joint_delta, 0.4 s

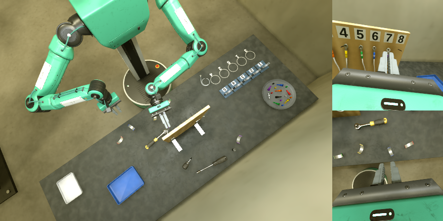R joints 42 65 -44 138 58 -98 -125, 454 -305 295, 34 -5 -94, 8 -99 9, 16. L joints 60 8 -79 94 -22 -72 -100, 698 -117 356, 98 -18 -9, -18 -98 0, 4. Torso joints 791. Base. Camera 818 -134 1183, -22 7 -97, 57 82 -8

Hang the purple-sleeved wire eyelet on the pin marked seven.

L502497501476499520507496 B500500500
